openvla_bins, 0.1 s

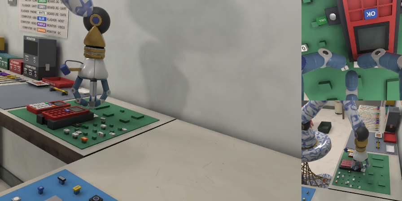R -182 20 752, -13 96 24, -28 -27 92, 18, tips 0 -17 133, 15 9 133, -14 8 132. Base. Camera 1122, 13 -96 -24

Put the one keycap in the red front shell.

132 129 130 125 153 134 32 128 128 128 128 128 128 128 128 128 128 128 128
